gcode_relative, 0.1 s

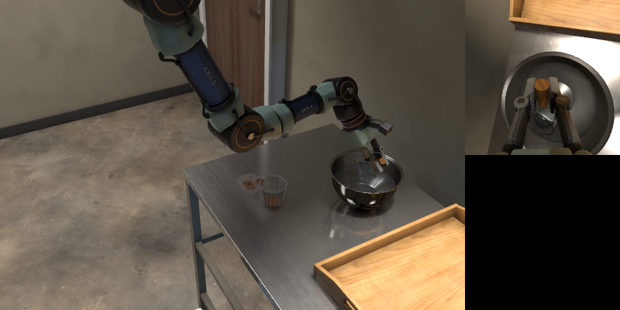R -86 -532 153, -42 -35 -84, -19 94 -29, 15. Base. Camera -741 319 896, 70 -43 -57, -54 -84 -3

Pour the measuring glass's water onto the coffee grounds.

G91 G1 X-2.0 Y0.2 Z3.9 A-0.5 B-4.1 C0.0 S0.5
